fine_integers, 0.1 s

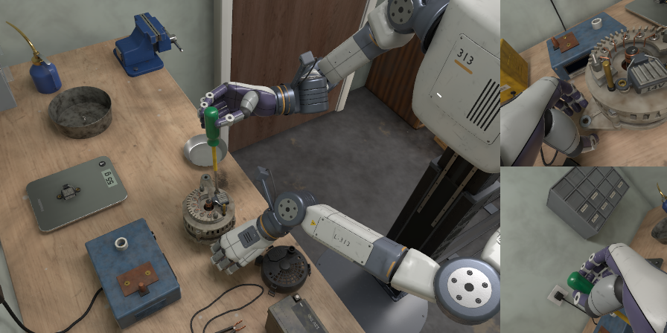R 561 -226 361, 92 39 -3, 39 -92 6, 19, tips 16 33 123, 20 68 126, 4 66 124, -13 65 123, -28 64 109. L 579 -115 52, 0 -28 -96, -100 1 0, 44, tips 15 -17 124, 21 -76 125, 4 -76 125, -12 -76 122, -28 -79 109. Base. Camera 833 280 914, -38 -52 -77, -85 53 6
56076,-22592,36141,-20382,-4843,-20099,1895,1578,3302,12281,2042,6758,12571,404,6636,12434,-1273,6515,12271,-2784,6412,10932,57859,-11511,5220,20544,-20826,2926,4428,1518,-1701,12430,2070,-7645,12510,417,-7613,12500,-1241,-7648,12198,-2769,-7883,10915,0,0,0

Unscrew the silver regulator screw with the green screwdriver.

56184,-22553,36045,-18883,-6832,-18757,434,1519,5759,11211,2012,5257,12149,413,5637,12052,-1191,6104,12181,-2780,6412,10933,57868,-11514,5191,20547,-20826,2917,4378,1511,-1692,12428,2068,-7642,12508,413,-7681,12549,-1238,-7658,12196,-2760,-7916,10912,-7,-2,1
